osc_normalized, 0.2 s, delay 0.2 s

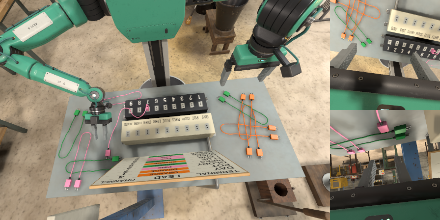R 578 -306 114, 79 -10 -60, 13 99 0, 38. L 544 277 416, 0 0 -100, 0 -100 0, 110. Camera 818 36 818, -44 -2 -90, 9 99 -7

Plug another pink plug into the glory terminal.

[0.057, -0.001, -0.112, 0.004, -0.027, 0.027, 0.31, 0.001, -0.002, 0.000, 0.000, 0.000, 0.000, -1.00]
